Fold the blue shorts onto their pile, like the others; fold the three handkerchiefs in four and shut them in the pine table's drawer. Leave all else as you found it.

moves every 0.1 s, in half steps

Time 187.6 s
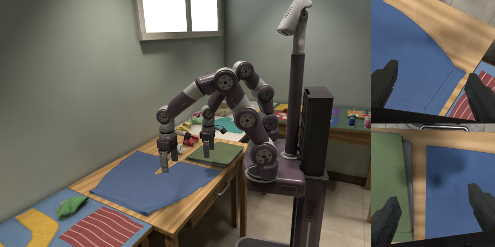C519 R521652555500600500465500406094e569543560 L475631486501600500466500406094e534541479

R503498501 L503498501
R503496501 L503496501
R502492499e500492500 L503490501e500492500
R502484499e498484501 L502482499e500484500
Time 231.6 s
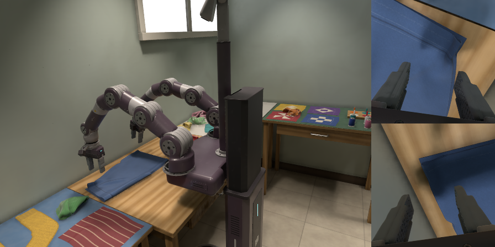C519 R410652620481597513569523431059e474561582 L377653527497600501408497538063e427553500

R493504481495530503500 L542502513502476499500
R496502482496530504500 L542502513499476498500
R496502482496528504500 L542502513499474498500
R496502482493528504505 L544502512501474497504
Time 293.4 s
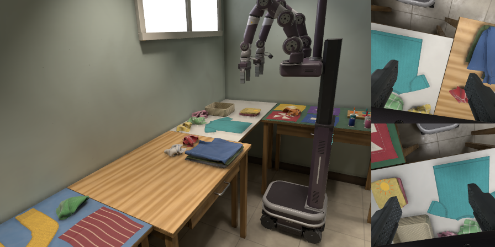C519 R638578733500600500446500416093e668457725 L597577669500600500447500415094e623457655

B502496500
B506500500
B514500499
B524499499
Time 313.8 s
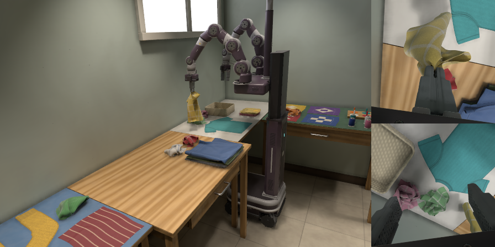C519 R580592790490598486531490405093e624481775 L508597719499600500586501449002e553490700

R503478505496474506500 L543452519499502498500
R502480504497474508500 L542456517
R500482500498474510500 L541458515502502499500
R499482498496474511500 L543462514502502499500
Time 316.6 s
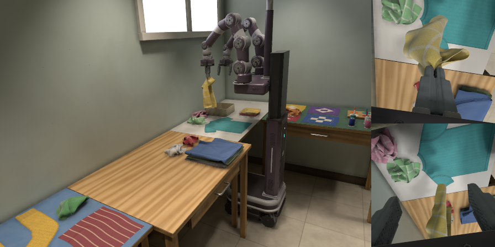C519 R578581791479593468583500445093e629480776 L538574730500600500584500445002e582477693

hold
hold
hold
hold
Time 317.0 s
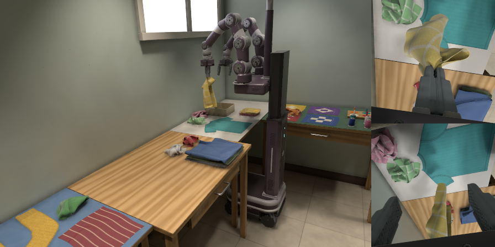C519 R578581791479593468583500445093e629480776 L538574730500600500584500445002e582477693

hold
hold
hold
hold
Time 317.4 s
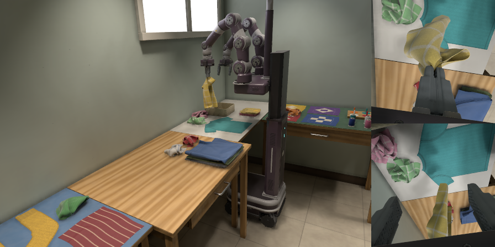C519 R578581791479593468583500445093e629480776 L538574730500600500584500445002e582477693

hold
hold
hold
hold
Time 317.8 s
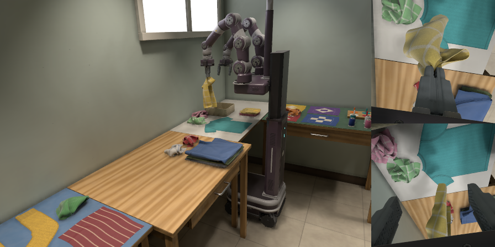C519 R578581791479593468583500445093e629480776 L538574730500600500584500445002e582477693

hold
hold
hold
hold
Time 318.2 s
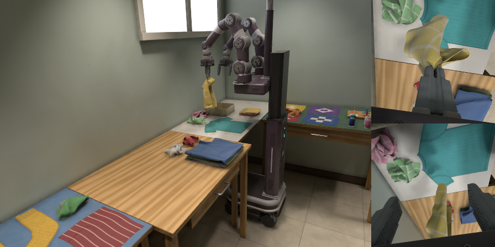C519 R578581791479593468583500445093e629480776 L538574730500600500584500445002e582477693

hold
hold
hold
hold
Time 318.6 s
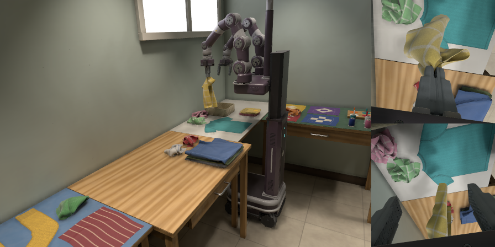C519 R578581791479593468583500445093e629480776 L538574730500600500584500445002e582477693

hold
hold
hold
hold
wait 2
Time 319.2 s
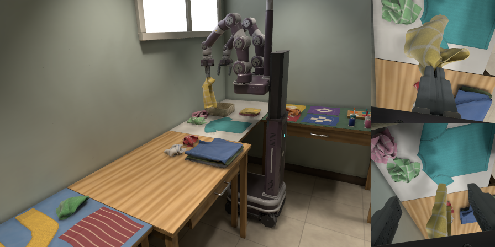C519 R578581791479593468583500445093e629480776 L538574730500600500584500445002e582477693

hold
B495500500
B486501500
B476502499
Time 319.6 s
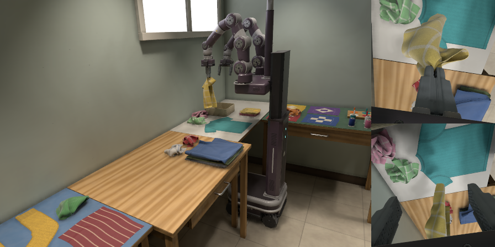C519 R580581789480593468583499445093e631480774 L541574729501600499584499445002e584477692

B466502499
B456502499
B448503499
B442503499
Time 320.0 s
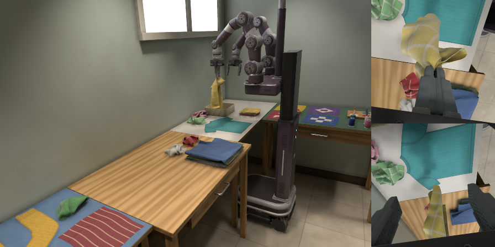C519 R595581779479593468583500444093e646480763 L556574718500600500584500445002e599477681

B437504499
B434504498
B434504498
B434504498
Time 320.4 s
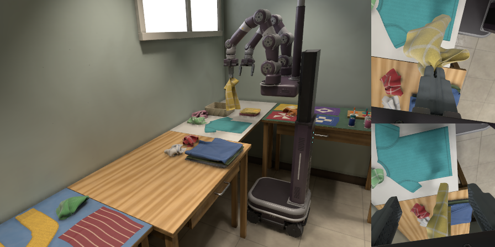C519 R618581762479593469583500444093e669480747 L579574702500600500583500445002e621477665

B436504499
B440503499
B447503499
R499500503500498500500 B454503499
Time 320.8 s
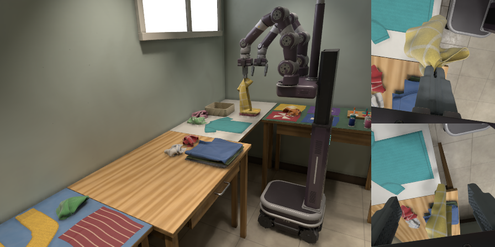C519 R642580745479593469583500444093e690480731 L602573685500600500583500444002e642477649

B462502499
B472501499
B483501499
B493501500
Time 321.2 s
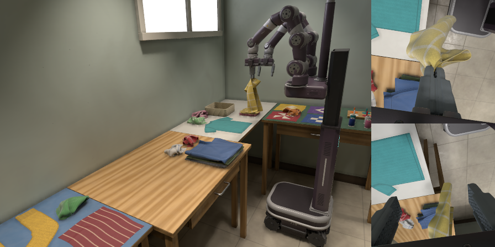C519 R651580739479593469583500444093e701480724 L611573678500600500583500444002e652477642

B499503500
B501506500
B501511500
B500517500
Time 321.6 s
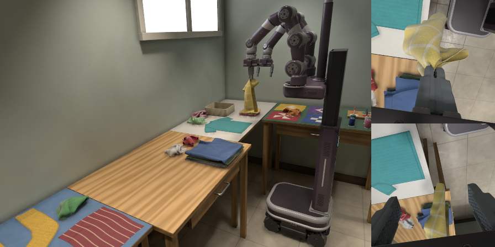C519 R648581737479592468583500444093e699480721 L608574677500600499583500444002e651477639

B500522500
B500526500
B500530500
B500535500
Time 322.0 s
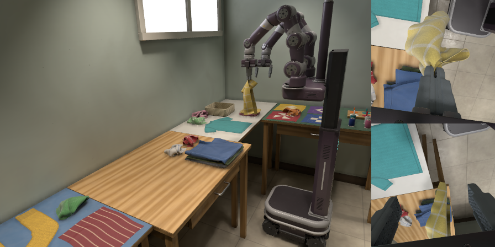C519 R643581728479593469583500444093e693480712 L603574668500600500583500444002e645477630

B501539500
B501543500
R499498494 B500547500
B500551500
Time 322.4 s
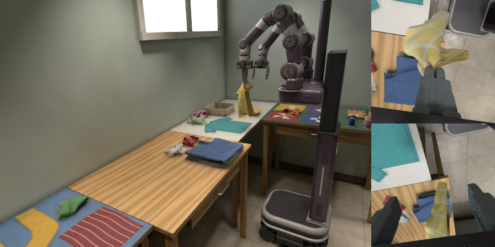C519 R631581710479593468583500444093e683480696 L591574650500600499583500444002e635477615

B501554500
B501557500
B500560500
B500563500
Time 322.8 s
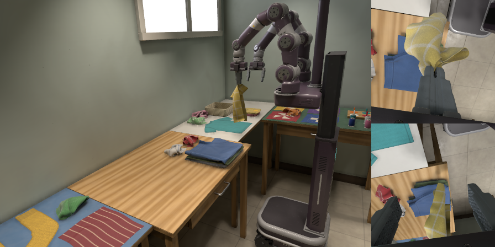C519 R618581692479593468583500444093e669480676 L578574632500600500583500444002e621477594

B501566500
B501568500
B501570501
B501571501
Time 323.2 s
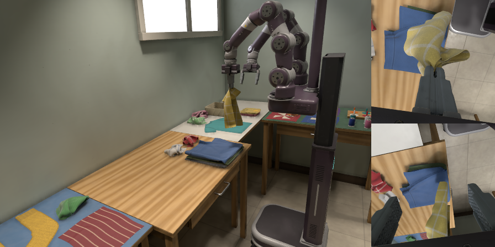C519 R599581664479593469583500444093e652480651 L559574604500600500583500444002e604477569

B501572500
B500574500
B500575500
B501574500
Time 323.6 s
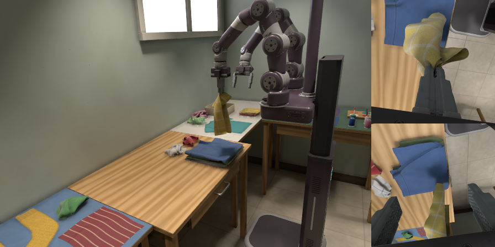C519 R584581640479593468583500444093e634480624 L543574580500600500583500444002e586477543

B501574500
B501574500
B501574500
B501573500
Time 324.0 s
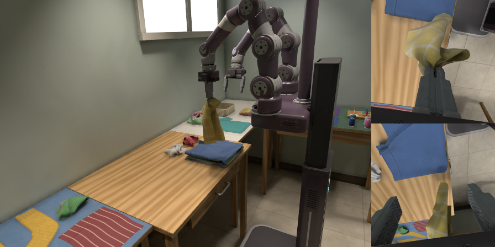C519 R563581610479593469583500444093e616480598 L523574550500600500583500444002e568477516

B500571500
B500569500
B501568500
B501566500
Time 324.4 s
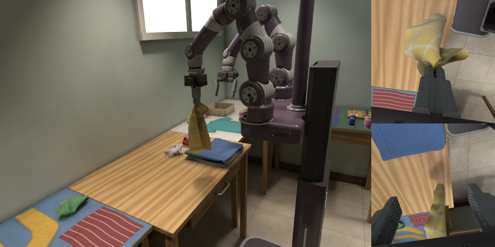C519 R546581585479593469583500444093e598480572 L506574524500600500583500444002e550477490

B501563500
B501560500
B500557500
B500554500
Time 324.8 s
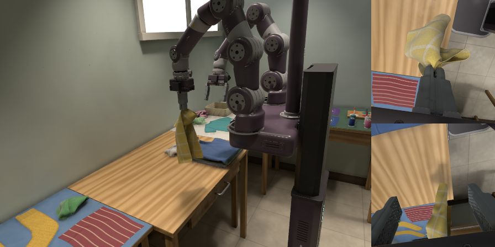C519 R531581563479593469583500444093e584480550 L491574503500600500583500444002e535477468

B501551500
B501547500
B500543500
B500539500
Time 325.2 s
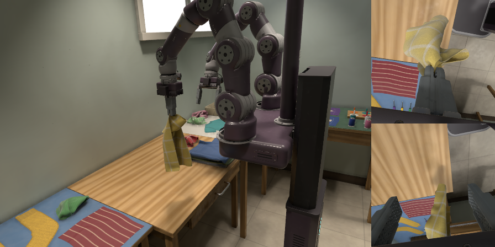C519 R520581546479593469583500444093e572480533 L479574486500600500583500444002e524477451

B500535500
B500530500
B500526500
B501521500
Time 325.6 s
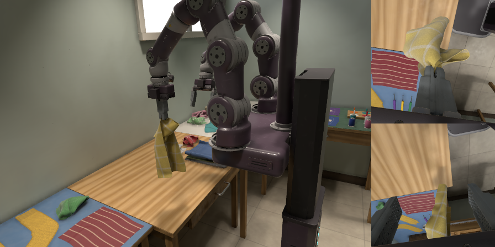C519 R513581535479593469583500444093e564480521 L473574475500600500583500444002e516477439

B501516500
B500512500
B500507500
hold
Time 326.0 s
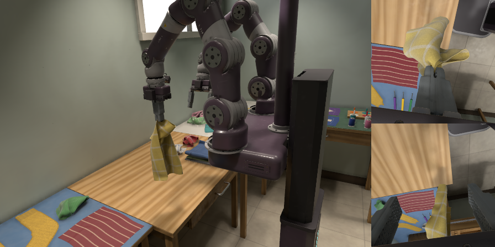C519 R510581532479593469583500444093e561480517 L470574472500600500583500444002e513477435

hold
hold
hold
hold
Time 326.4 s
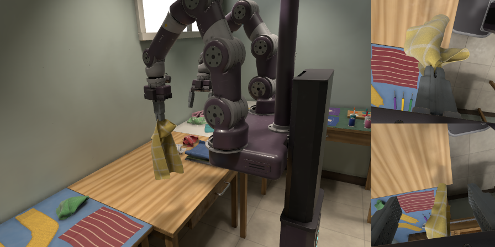C519 R511581533479593469583500444093e561480517 L470574473500600500583500444002e513477435

hold
hold
hold
hold
